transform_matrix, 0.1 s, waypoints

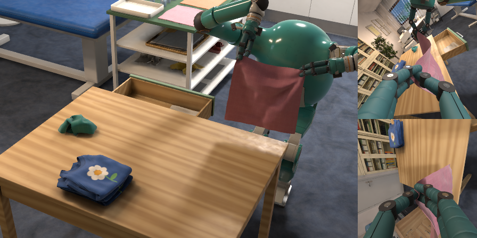R 589 -87 1116, 71 0 -71, -71 1 -71, 0, tips 0 -5 146, 12 2 146, -12 5 148. L 591 160 1114, 26 -91 -32, -77 1 -64, 0, tips 0 1 144, 12 1 145, -12 -5 148. Base. Camera 2286 463 1978, -76 -36 -55, -44 90 2
right matrix: -0.004 -0.707 0.707 0.589 -1.000 0.008 0.002 -0.087 -0.007 -0.707 -0.707 1.116; gripper: 0.000; thumb: 0.000 -0.005 0.146; index: 0.012 0.002 0.146; middle: -0.012 0.005 0.148
left matrix: -0.589 -0.766 0.259 0.591 -0.410 0.006 -0.912 0.160 0.697 -0.643 -0.318 1.114; gripper: 0.000; thumb: 0.000 0.001 0.144; index: 0.012 0.001 0.145; middle: -0.012 -0.005 0.148
base: 0.000 0.000 0.000

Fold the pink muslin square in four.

right matrix: -0.009 -0.705 0.709 0.578 -1.000 0.013 0.000 -0.087 -0.009 -0.709 -0.705 1.106; thumb: 0.000 0.013 0.137; index: 0.012 -0.009 0.141; middle: -0.012 -0.011 0.141
left matrix: -0.595 -0.762 0.257 0.580 -0.411 0.013 -0.912 0.160 0.691 -0.648 -0.321 1.104; thumb: 0.000 -0.013 0.136; index: 0.012 0.011 0.140; middle: -0.012 0.011 0.139
